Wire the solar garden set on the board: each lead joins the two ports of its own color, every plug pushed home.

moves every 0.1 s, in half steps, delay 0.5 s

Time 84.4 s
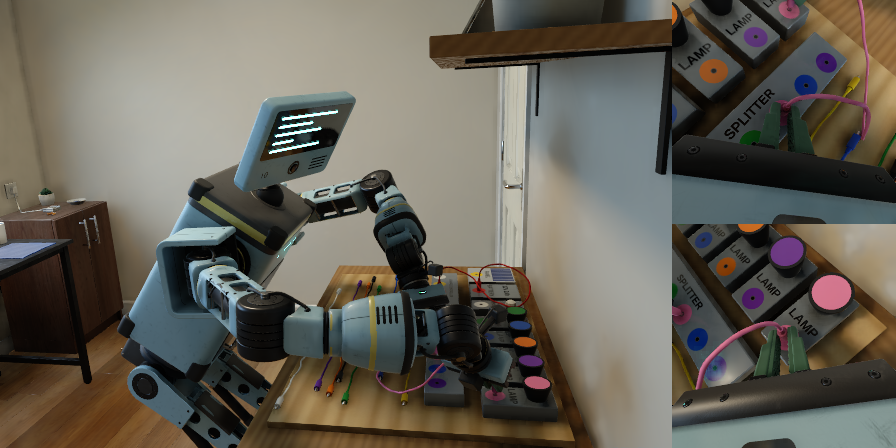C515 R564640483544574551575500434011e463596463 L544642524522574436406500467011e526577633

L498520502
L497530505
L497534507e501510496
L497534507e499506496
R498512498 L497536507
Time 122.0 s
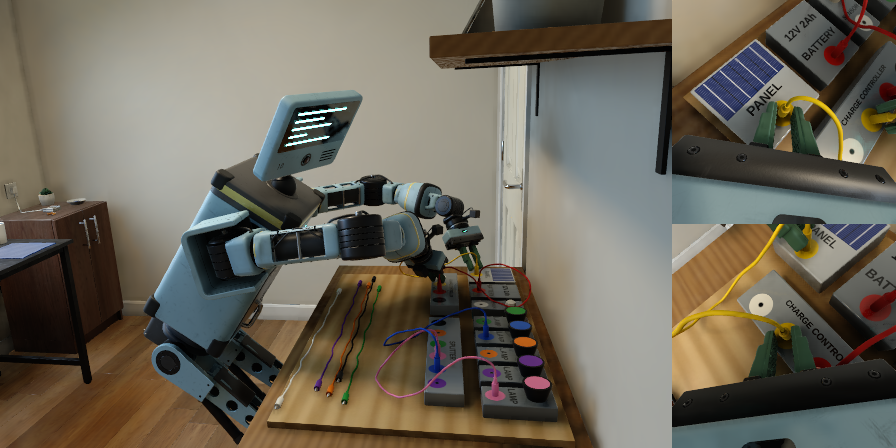C515 R566642630544575550576500434019e507582537 L596643645522574437406500467019e528595733

R465470468472492514500e490450510 L467458539531508504500e493446505
R461470467467490517500 L461456540537510503500e492444500
R457470468465490517500 L457456539539510502500
R455474468465490517500 L452462536538510505500
R454474466467490517500 L448468537538510505500
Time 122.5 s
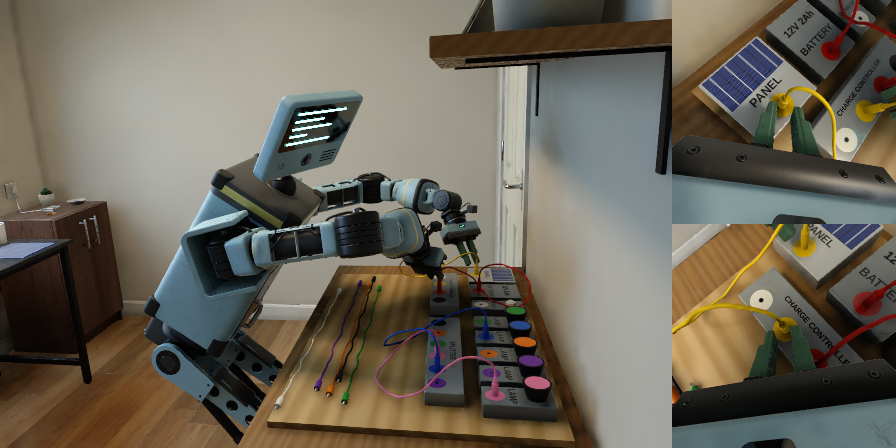C515 R563638626541578547577498436019e505576534 L593637650521578441405502469019e525590736

R454474466467492517500 L445472540538510505500
R454476466465492517500 L441478542539510502500e486460501
R454478464465490517500 L439486543539510502500e486464501
R452480465466490515500e501490516 L439490543538510505500e486472503
R450484463466490515500e501492516 L440494545538510505500e488476502
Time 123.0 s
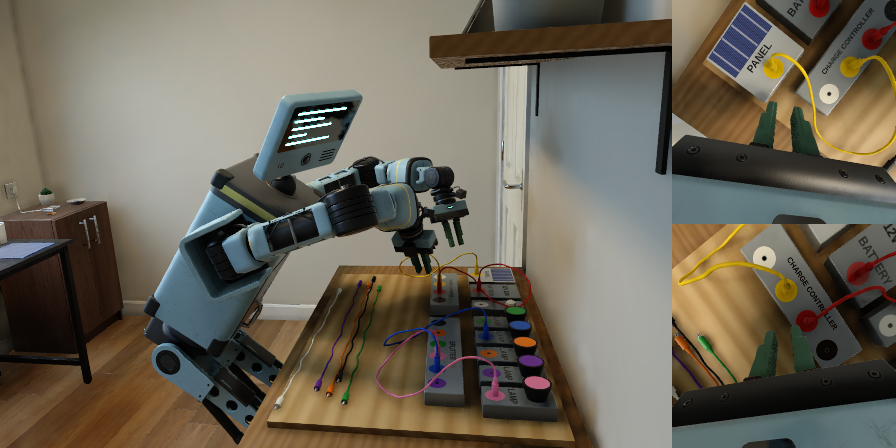C515 R551630617525594523583491445019e502564538 L582626661515594469403508479019e523577737

R450488463465490517500e495474524 L438498545538510505500e490480500
R450486463465490517500e491466528 L438500545538510505500e490482500
R450488463467492517500e493474526 L438500545537508503500e492482500
R449492461467492517500 L439498543537508503500e493482497
R450494463467490517500 L439498543538510505500e495484495
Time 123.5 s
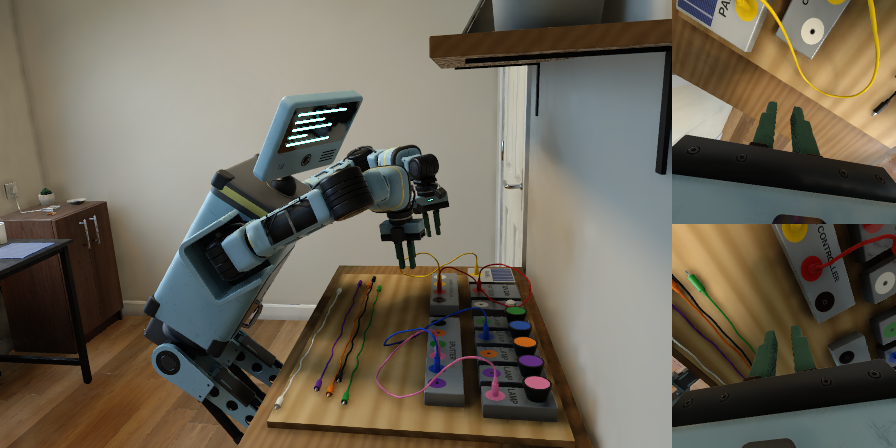C515 R540624609511599496588489455019e501559542 L568621672512599499401511490019e520570737

R448494464465490517500 L439498543538510505500e496484493
R448496464465490517500 L439496543538510505500e496484493
R452496465467490517500 L443494542538510505500
R457494468467492517500 L447496539537508503500
R464494473468492515500 L456496533535508503500e502476477
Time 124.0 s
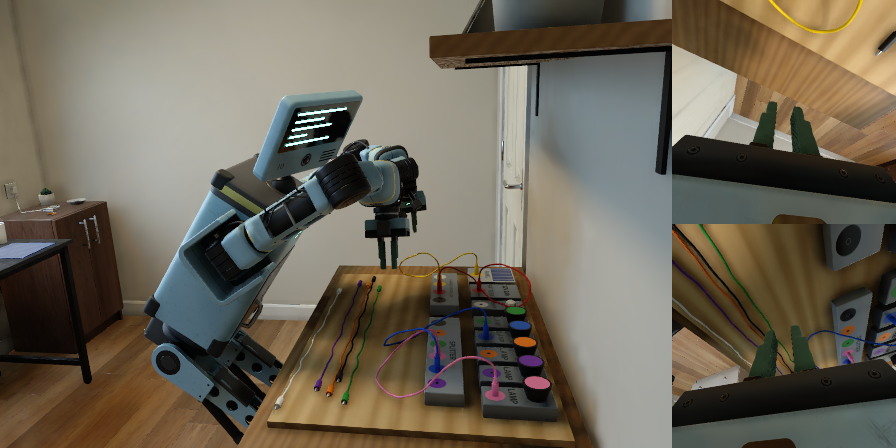C515 R524621598496593462594491467019e499552549 L549620685511593536401510504019e517564738

R474496481474492511500 L468496523527506503500e498466472
R483496487483496507500 L482496514519504502500e498472478
L493498505
hold
hold
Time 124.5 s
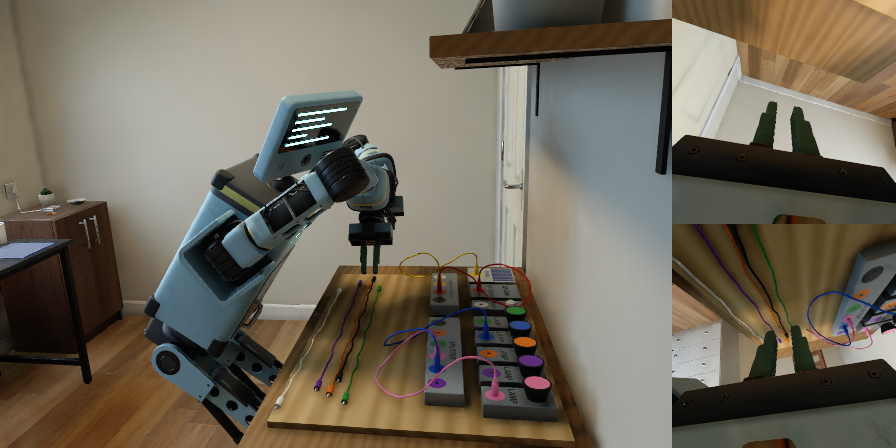C515 R512620589488577437597496477019e499550555 L535619696513577563401504515019e516561736

hold
hold
hold
L500504498
hold
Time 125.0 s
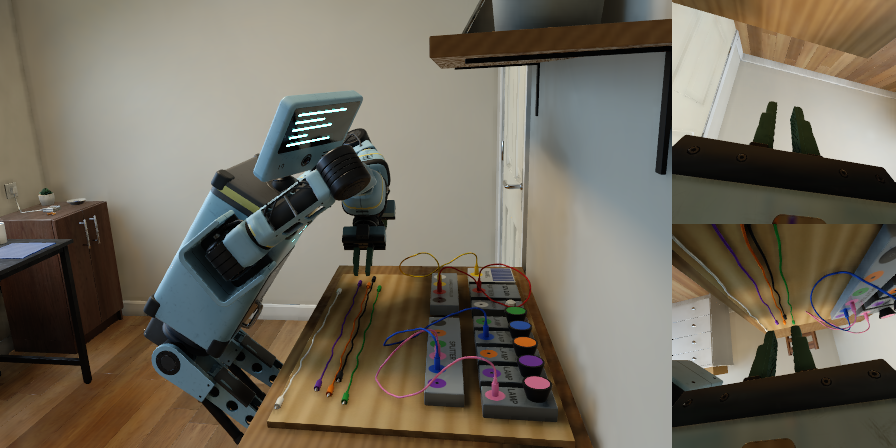C515 R508619586486567427598499481019e500550558 L530619699514567573402500518019e516556732

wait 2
B500499500
B499496500
B498491500
B497486500
B496482500
B496477500
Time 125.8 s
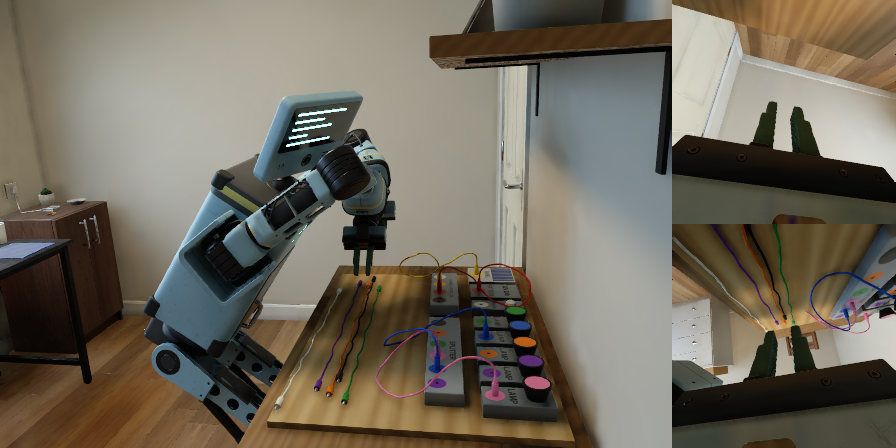C515 R508619586486567427598499481019e500550558 L530619699514567573402500518019e516556731

B495474501
B494470501
B493468500
B493466500
B493464501
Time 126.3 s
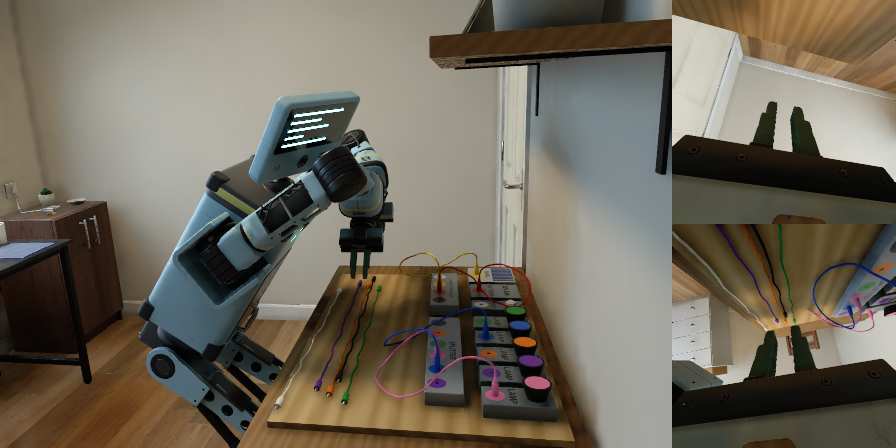C515 R505619579486567427598499481019e497550551 L527619691514567573402500518019e513556724

B493463501
B493463500
B493463500
B493464501
B493465501
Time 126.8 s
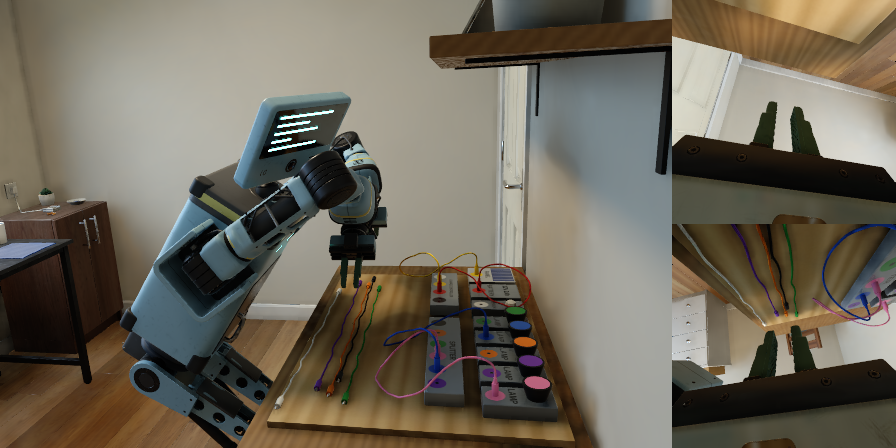C515 R499619564486567427598499481019e491550538 L521619677514567573402500518019e508556711

B493467500
B494470500
B495474501
B495477501
B496481500
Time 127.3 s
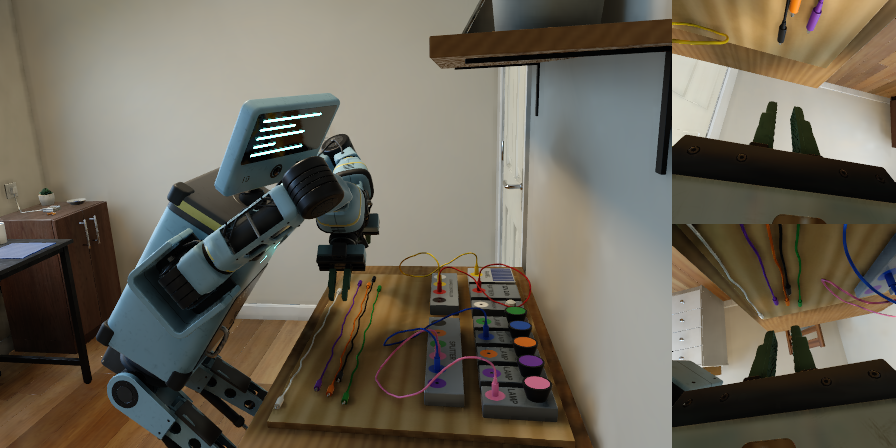C515 R491619543487567427598499481019e483550515 L513619656513567573402500518019e498556688

B497485500
B498490500
B499495500
hold
hold
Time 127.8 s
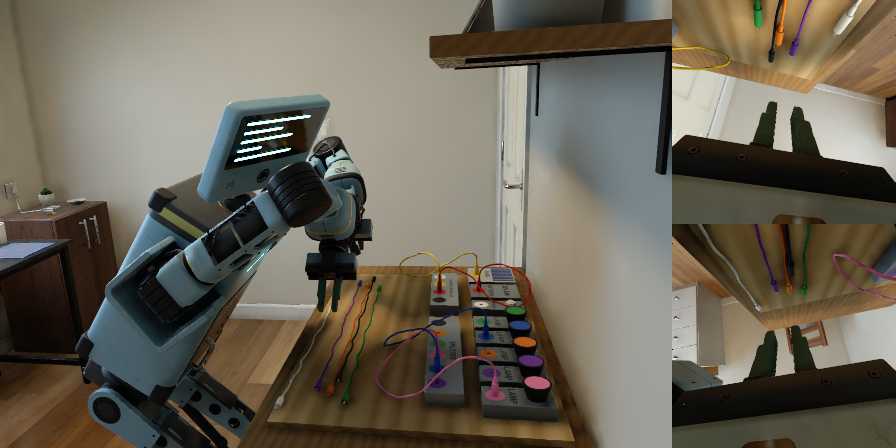C515 R486619530487567427598499481019e477550502 L507619643513567573402500518019e493556675

hold
hold
hold
R500514498 L500514502
R497530495 L499530504
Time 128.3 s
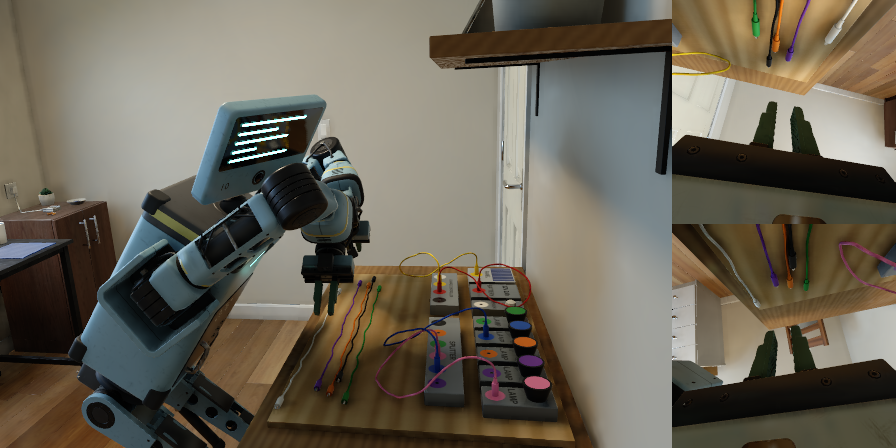C515 R485619527487567427598499481019e476550500 L506619640513567573402500518019e492556673

R496548491 L500550508
R493562487 L498564513
R493568483e518532498 L499570516
R494566481e516530499 L499566516
R494552483 L501552516
R495534487 L503536514
